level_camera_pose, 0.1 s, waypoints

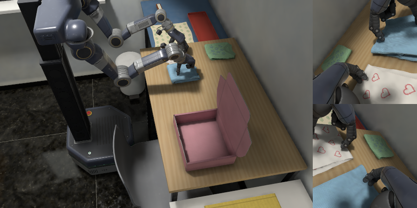R 146 1098 1149, 1 100 1, 75 -1 66, 82, tips 15 -2 124, 23 95 126, 6 95 125, -10 40 66, -21 39 60. L 115 1108 1328, 1 100 -1, -92 1 38, 73, tips 15 -2 125, 24 -90 125, 7 -91 125, -10 -40 66, -21 -39 60. Base. Camera 1996, -1 78 63, 100 1 0
R536775537501600501575499566082t500500500i500500500m500500500r500500500l500500500 L529777582501600499408501538073t500500500i500500500m500500500r500500500l500500500 B500500500

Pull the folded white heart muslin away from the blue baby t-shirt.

R536779537501600501575499566081 L529780582501600499408501538073i500501500m500501500r500499498 B499500500
